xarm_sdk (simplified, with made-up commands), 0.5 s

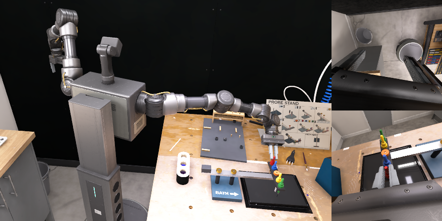R 232 -880 157, -79 -25 -57, -30 95 0, 12. L 308 576 344, 0 0 -100, 0 -100 0, 110. Base. Camera -1000 -755 1083, 79 32 -51, 39 -92 2
right.set_servo_cartesian([232.1, -880.4, 157.2, -179.9, -55.4, -162.6])
right.set_gripper_position(96)
left.set_servo_cartesian([308.3, 575.7, 344.3, -180.0, 0.0, 0.0])
left.set_gripper_position(850)
base.move(0.0, 0.0, 0.0)

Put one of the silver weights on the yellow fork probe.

right.set_servo_cartesian([233.2, -877.8, 174.9, -180.6, -55.2, -161.5])
right.set_gripper_position(288)
left.set_servo_cartesian([308.3, 575.8, 344.2, -180.0, 0.0, 0.0])
